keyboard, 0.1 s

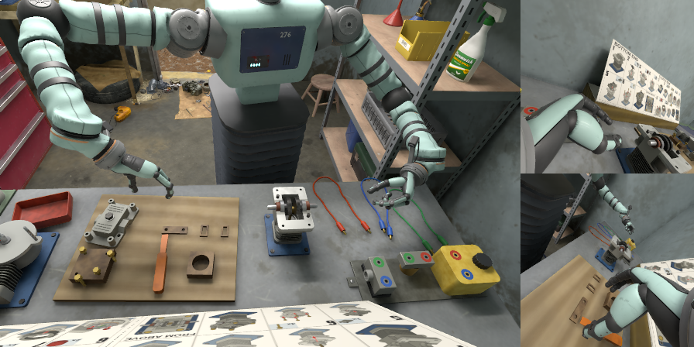R -223 520 431, 1 100 0, 100 -1 -8, 68, tips 13 -1 105, 17 80 106, 3 80 105. L 313 521 439, -96 26 -8, -9 0 100, 12, tips 13 -22 104, 13 -56 105, 5 -37 62. Base. Camera 678, 4 72 69, 100 -6 0

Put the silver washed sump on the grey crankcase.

R> a15 f4 s1
